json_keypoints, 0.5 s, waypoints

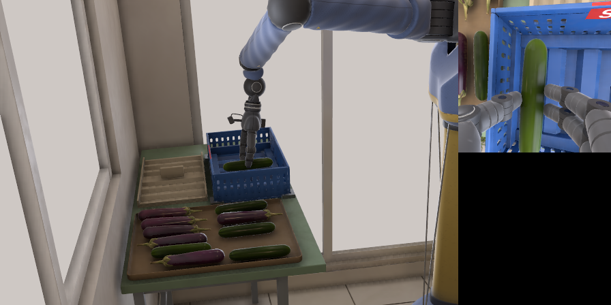R 260 -829 972, 25 -8 -96, -90 -39 -20, 29, tips 0 -29 176, 15 22 178, -15 24 178. Base. Camera 2005 -265 1765, -87 -31 -38, -31 95 -7
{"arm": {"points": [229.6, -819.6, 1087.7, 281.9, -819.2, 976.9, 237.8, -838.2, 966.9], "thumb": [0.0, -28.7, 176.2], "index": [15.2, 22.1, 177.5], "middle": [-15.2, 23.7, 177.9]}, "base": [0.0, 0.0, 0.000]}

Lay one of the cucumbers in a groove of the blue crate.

{"arm": {"points": [233.4, -818.5, 1032.5, 274.3, -824.0, 918.6, 243.4, -837.4, 913.2], "thumb": [0.0, -22.4, 174.6], "index": [15.2, 17.0, 175.9], "middle": [-15.2, 17.8, 176.0]}, "base": [0.0, 0.1, 0.001]}
